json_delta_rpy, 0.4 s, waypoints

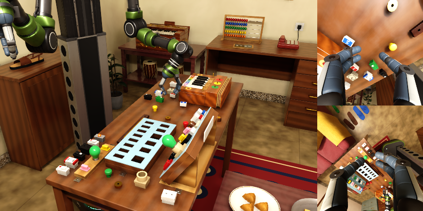R 423 -521 1270, -1 0 -100, -99 17 1, 24, tips 0 -21 145, 12 20 147, -12 20 147. L 396 208 906, -1 2 -100, -43 -90 -1, 41, tips 0 30 146, 12 -29 146, -12 -29 146. Base. Camera 1355 -752 1511, -66 60 -45, 67 74 0

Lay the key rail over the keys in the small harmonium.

{"right": {"position": {"x": 0.2, "y": -0.2, "z": -0.1}, "thumb": {"thumb_x": 0.0, "thumb_y": -0.2, "thumb_z": 0.1}, "index": {"index_x": 0.0, "index_y": 0.3, "index_z": 0.1}, "middle": {"middle_x": 0.0, "middle_y": 0.3, "middle_z": 0.1}}, "left": {"position": {"x": -6.7, "y": -124.6, "z": -32.2}, "rotation": {"roll": -1.1, "pitch": -0.7, "yaw": -28.2}, "thumb": {"thumb_x": 0.0, "thumb_y": -0.2, "thumb_z": -0.1}, "index": {"index_x": 0.0, "index_y": -0.1, "index_z": -0.1}, "middle": {"middle_x": 0.0, "middle_y": -0.1, "middle_z": -0.1}}}
